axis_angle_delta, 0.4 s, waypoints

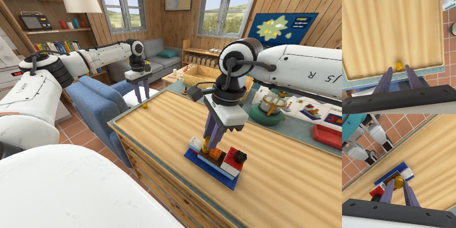R 403 84 112, 0 0 -100, 73 69 0, 31. L 489 504 70, 0 0 -100, -100 5 0, 46. Base. Camera 138 50 432, 61 45 -65, 59 -80 0

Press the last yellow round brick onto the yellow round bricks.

right position: 0.0 0.0 -0.4; rotation: 0.91 -0.37 -0.17 0.1; gripper: 1.5
left position: 0.0 0.0 -0.4
base: 0.0 0.0 0.0
